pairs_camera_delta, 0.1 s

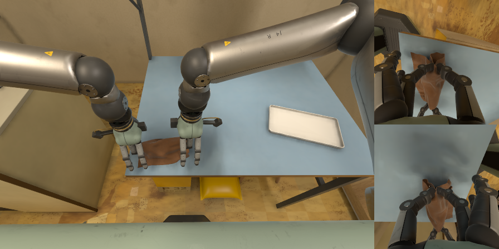R 0 61 596, -7 58 81, 12 81 -57, 0, tips 0 -11 145, 23 77 146, 0 6 147, -23 78 145. L -170 71 588, 2 51 86, -14 -85 50, 0, tips 0 7 145, 23 -78 145, 0 -10 146, -23 -78 145. Base. Camera 577, 0 -57 -82

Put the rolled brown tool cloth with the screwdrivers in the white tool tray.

R: position x=+0 y=-6 z=-6 grip=+1 thumb thumb_x=+0 thumb_y=+28 thumb_z=-17 index index_x=+0 index_y=+0 index_z=+0 middle middle_x=+0 middle_y=-40 middle_z=-29 ring ring_x=+0 ring_y=+0 ring_z=+0 | L: position x=-1 y=-5 z=-6 grip=-1 thumb thumb_x=+0 thumb_y=-26 thumb_z=-16 index index_x=+0 index_y=+0 index_z=+0 middle middle_x=+0 middle_y=+39 middle_z=-25 ring ring_x=+0 ring_y=-1 ring_z=+0 | base forward=+0 left=+0 turn_left=+0.0
